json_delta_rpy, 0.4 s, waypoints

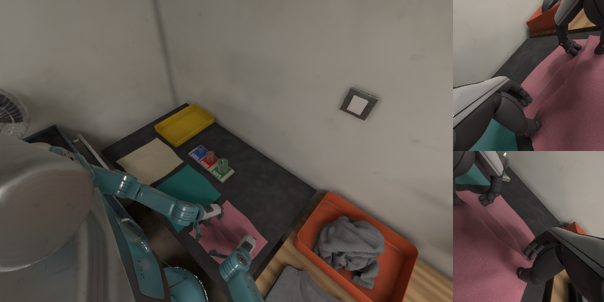R 425 -87 14, 1 1 -100, 94 34 1, 29, tips 16 26 123, 21 71 125, 4 71 125. L 390 86 15, 1 0 -100, -100 -7 -1, 39, tips 16 -22 124, 21 -76 125, 4 -77 125. Base. Camera 227 -239 903, 37 53 -76, 83 -56 1

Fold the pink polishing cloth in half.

{"right": {"position": {"x": -2.0, "y": -1.3, "z": -3.0}, "rotation": {"roll": -0.3, "pitch": 0.5, "yaw": 0.0}, "grip": 0.22, "thumb": {"thumb_x": 0.0, "thumb_y": 5.2, "thumb_z": -0.8}, "index": {"index_x": 0.0, "index_y": -5.0, "index_z": -1.0}, "middle": {"middle_x": 0.0, "middle_y": -1.9, "middle_z": 0.2}}, "left": {"position": {"x": -1.2, "y": 0.0, "z": -4.2}, "rotation": {"roll": 0.4, "pitch": 0.4, "yaw": 0.0}, "grip": 0.28, "thumb": {"thumb_x": -0.1, "thumb_y": -5.1, "thumb_z": -0.6}, "index": {"index_x": 0.0, "index_y": 7.0, "index_z": -1.0}, "middle": {"middle_x": 0.0, "middle_y": 6.0, "middle_z": -1.0}}, "base": {"forward": 0.1, "left": 0.1, "turn_left": 0.0}}
